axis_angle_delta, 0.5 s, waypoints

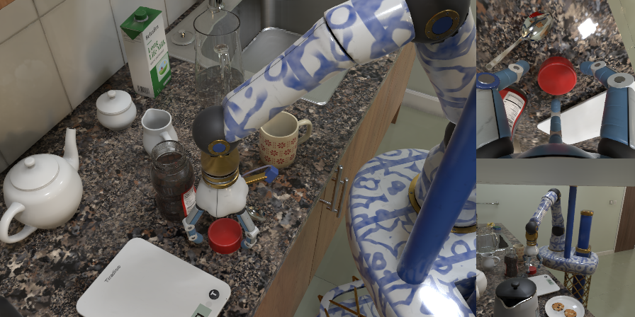R 109 445 34, 0 0 -100, -90 43 0, 85, tips 0 -52 146, 42 24 146, -44 25 147. Camera -405 550 796, 65 -17 -74, -27 -96 -2

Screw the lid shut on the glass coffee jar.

position: 0.0 -0.1 -1.4; rotation: 0.87 -0.39 -0.30 0.1; gripper: 6.8; thumb: 0.0 1.0 0.0; index: -0.7 -0.4 0.0; middle: 0.7 -0.4 0.0
